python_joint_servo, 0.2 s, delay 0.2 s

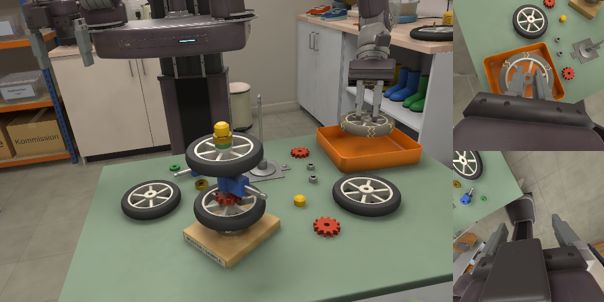R joints -6 7 15 124 0 33 6, 349 -155 261, 0 0 -100, 0 -100 0, 94. L joints 73 41 35 92 79 41 19, 304 500 97, 63 -15 -76, -24 -97 0, 23. Torso joints 778. Camera 1057 308 394, -88 -16 -45, -13 99 -9
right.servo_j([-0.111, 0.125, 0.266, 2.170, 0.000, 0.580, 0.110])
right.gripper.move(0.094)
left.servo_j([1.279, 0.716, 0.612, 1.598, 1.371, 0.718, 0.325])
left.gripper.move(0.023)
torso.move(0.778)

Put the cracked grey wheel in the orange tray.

right.servo_j([-0.112, 0.126, 0.266, 2.170, -0.001, 0.580, 0.113])
left.servo_j([1.278, 0.729, 0.622, 1.585, 1.386, 0.714, 0.307])
left.gripper.move(0.010)
